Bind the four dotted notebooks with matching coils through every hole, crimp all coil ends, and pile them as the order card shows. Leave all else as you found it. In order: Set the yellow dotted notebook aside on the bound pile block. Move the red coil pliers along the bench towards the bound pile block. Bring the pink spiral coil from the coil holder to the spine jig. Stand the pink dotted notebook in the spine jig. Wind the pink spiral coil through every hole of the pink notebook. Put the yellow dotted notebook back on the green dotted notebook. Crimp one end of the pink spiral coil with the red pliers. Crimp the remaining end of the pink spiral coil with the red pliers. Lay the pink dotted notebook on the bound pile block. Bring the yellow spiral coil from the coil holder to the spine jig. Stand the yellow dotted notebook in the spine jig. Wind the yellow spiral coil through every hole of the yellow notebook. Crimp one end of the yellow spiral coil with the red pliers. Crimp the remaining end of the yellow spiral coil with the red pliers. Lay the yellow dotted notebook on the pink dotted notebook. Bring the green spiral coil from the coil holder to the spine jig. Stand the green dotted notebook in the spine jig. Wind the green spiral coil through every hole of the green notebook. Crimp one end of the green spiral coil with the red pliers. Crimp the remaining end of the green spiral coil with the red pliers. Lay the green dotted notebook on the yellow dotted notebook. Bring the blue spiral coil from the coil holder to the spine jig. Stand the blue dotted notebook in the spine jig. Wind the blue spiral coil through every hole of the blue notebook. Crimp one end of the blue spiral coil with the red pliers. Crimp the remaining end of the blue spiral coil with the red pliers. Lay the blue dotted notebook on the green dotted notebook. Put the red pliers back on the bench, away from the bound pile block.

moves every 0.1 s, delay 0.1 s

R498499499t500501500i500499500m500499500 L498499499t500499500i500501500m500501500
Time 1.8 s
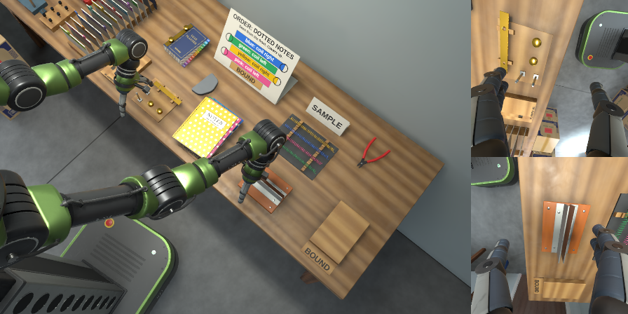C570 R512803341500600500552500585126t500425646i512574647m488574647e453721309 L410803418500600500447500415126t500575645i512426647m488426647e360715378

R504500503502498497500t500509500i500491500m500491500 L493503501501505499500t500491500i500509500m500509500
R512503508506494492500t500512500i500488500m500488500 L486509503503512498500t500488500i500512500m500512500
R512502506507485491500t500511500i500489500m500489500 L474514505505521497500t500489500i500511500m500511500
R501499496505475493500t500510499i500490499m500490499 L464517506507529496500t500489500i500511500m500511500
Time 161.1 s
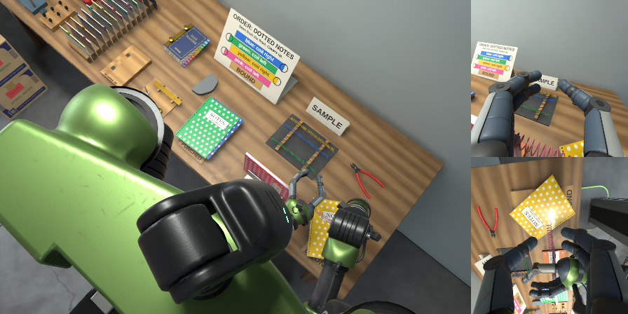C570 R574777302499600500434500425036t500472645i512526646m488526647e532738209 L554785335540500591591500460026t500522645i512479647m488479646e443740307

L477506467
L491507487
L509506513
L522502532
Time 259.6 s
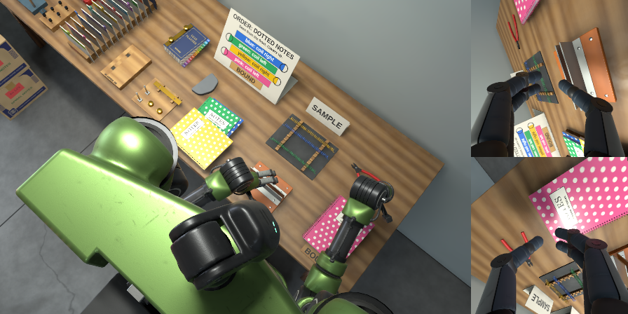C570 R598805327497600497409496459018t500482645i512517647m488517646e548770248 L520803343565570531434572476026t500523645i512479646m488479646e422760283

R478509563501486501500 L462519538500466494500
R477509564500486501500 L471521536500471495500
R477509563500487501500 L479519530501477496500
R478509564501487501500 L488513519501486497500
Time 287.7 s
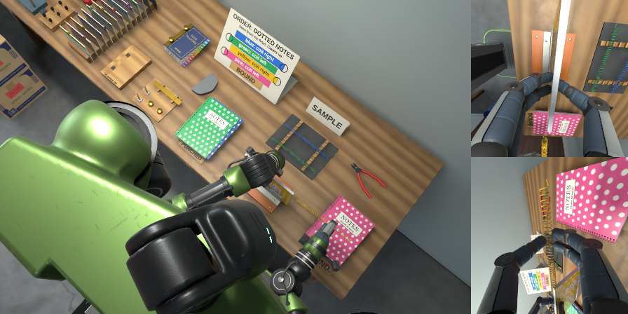C570 R568791302554559560463581454008t500487645i512512647m488512646e548734185 L524796342499600501568500574002t500517643i512498645m488498645e435743291

R495500505498501498500
R495500505
R495500505
hold
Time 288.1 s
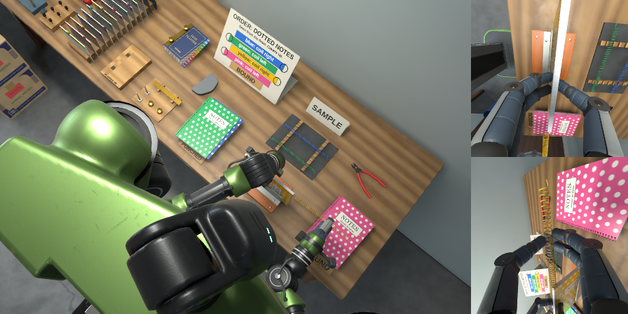C570 R567791304555559559464581453008t500487645i512512647m488512646e550735188 L524796342499600501568500574002t500517643i512498645m488498645e435743291

R498500503
R499500502
R499500502
R499500502
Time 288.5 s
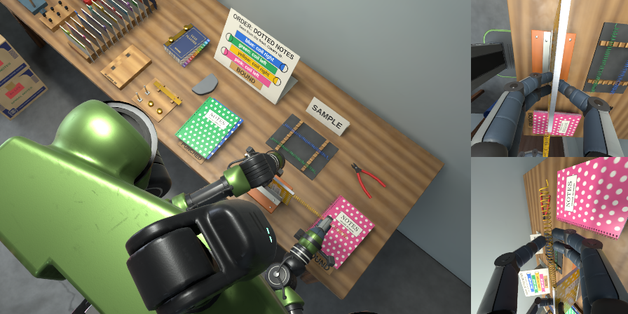C570 R566791305555559559464581453008t500487645i512512647m488512646e550736189 L524796342499600501568500574002t500517643i512498645m488498645e435743291

hold
R499499502
hold
R499499502
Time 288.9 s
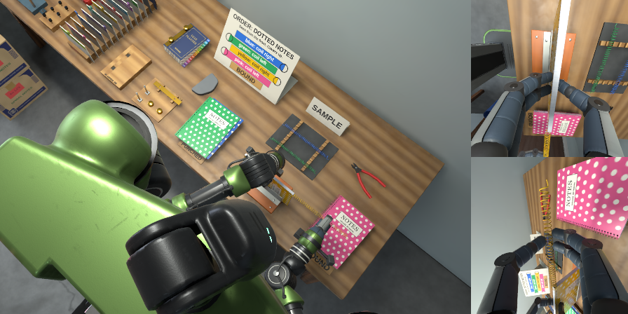C570 R566791305555559559464581453008t500487645i512512647m488512646e550736189 L524796342499600501568500574002t500517643i512498645m488498645e435743291

R499500502
hold
R498500501
hold
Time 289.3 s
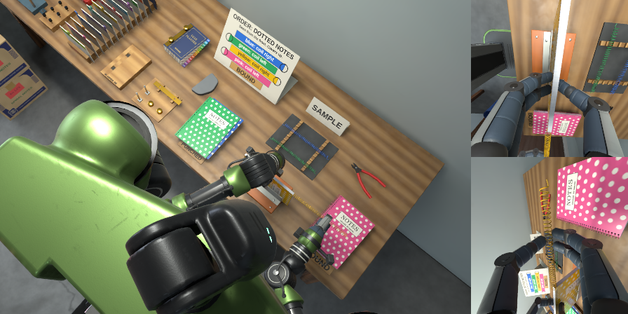C570 R566791306555559559464581453008t500487645i512512647m488512646e550736189 L524796342499600501568500574002t500517643i512498645m488498645e435743291

R498500501
R500500500 L500500500
hold
hold
hold
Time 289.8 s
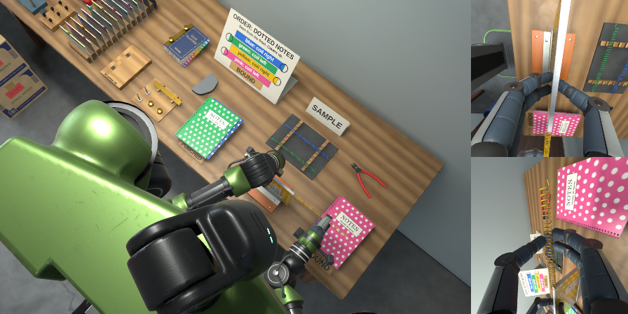C570 R566791306555559559464581453008t500487645i512512647m488512646e550736189 L524796342499600501568500574002t500517643i512498645m488498645e435743291

hold
hold
R499498501494501505500 L499500500
R499498502489502510500 Lt500480491i500516491m500513494
R500497502484502514500
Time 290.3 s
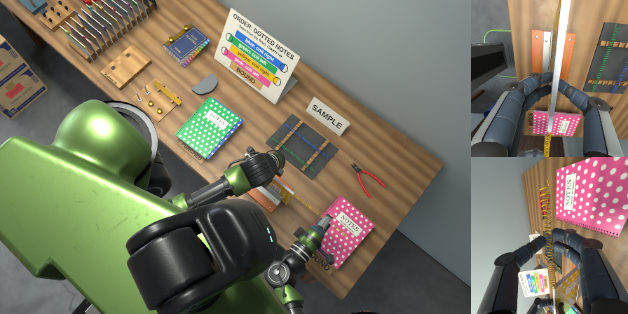C570 R566791306553564555460576449008t500487645i512512647m488512646e549736189 L524796342499600501568500574002t500517643i512498645m488498645e435743291

R500497502483501515500
R500496502482501516500
R500497503482501516500
R501497503482501516500
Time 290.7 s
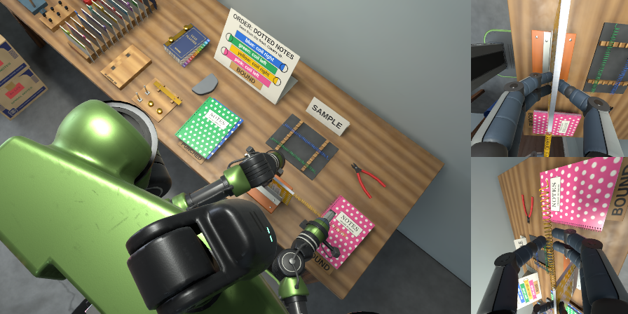C570 R566791306541583539447556436008t500487645i512512647m488512646e543737189 L524796342499600501568500574002t500517643i512498645m488498645e435743291

R501498503482500516500
R501498502482500516500
R501499502482500516500
R501499502482501516500
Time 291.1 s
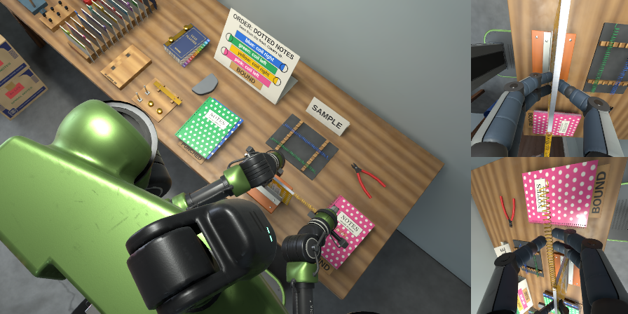C570 R566790307525595520439532428008t500487645i512512647m488512646e537740196 L524796343499600501568500574002t500517643i512498645m488498645e435743291

R501499503482501516500
R501499503482501516500
R501499503482501516500
R501500502482500516500
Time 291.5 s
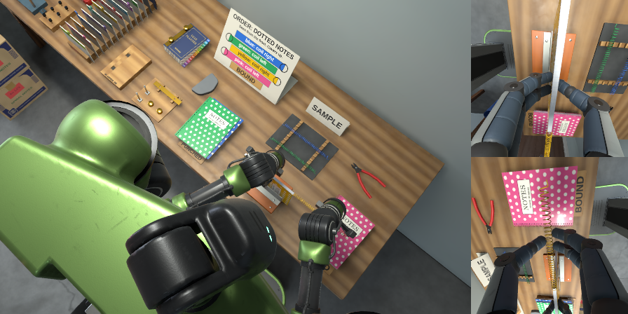C570 R566790307507600500434504425008t500487645i512512647m488512646e535744210 L524796343499600501568500574002t500517643i512498645m488498645e435743291

R501500502482501516500
R501500502482501516500
R501500502482501516500
R501501502482501516500
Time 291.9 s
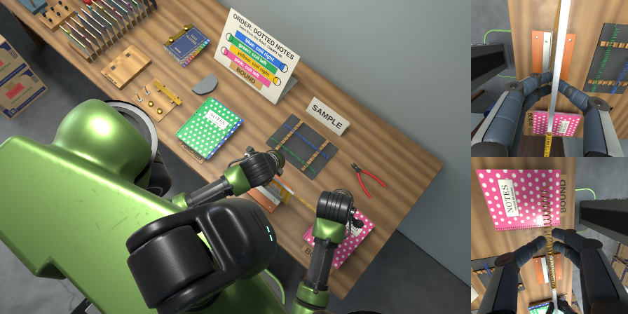C570 R567790307489597479436477427008t500487645i512512647m488512646e537746224 L524796343499600501568500574002t500517643i512498645m488498645e435743291

R501501502482501516500
R501501502481501516500
R501501502481501516500
R501501502482501516500
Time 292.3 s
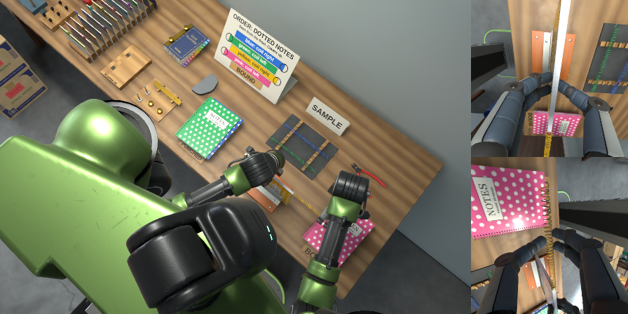C570 R567791308471587459442451435008t500487645i512512647m488512646e542745239 L524796343499600501568500574002t500517643i512498645m488498645e435743291

R501502501482501516500
R501502501482502515500
R501502501482502515500
R501502501482501515500
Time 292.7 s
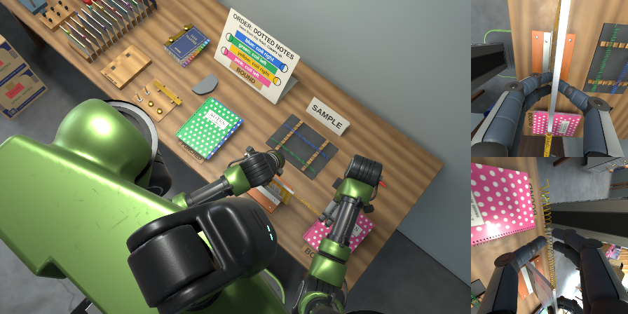C570 R567791308456570443452429449008t500487645i512512647m488512646e548742251 L524796343499600501568500574002t500517643i512498645m488498645e435743291

R501502501482501516500
R500503501482501516500
R501503501482501516500
R501502501482501515500
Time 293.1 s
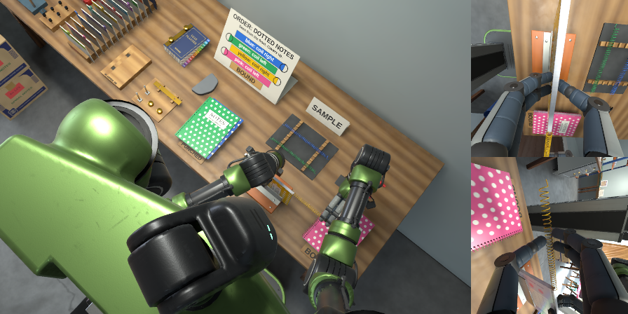C570 R567791308445547431467412467008t500487645i512512647m488512646e555738263 L524796343499600501568500574002t500517643i512498645m488498645e435743291

R501502501483501514500
R500501500488501510500
R499500499
hold
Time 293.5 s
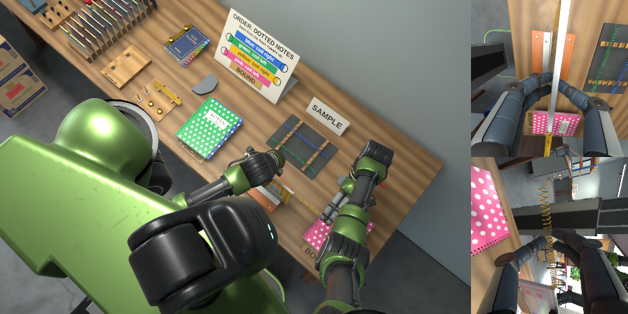C570 R568791308439528426479404482008t500487645i512512647m488512646e561732273 L524796343499600501568500574002t500517643i512498645m488498645e435743291

hold
hold
hold
Rt500504499i500495498 Lt500490496i500508496m500507497
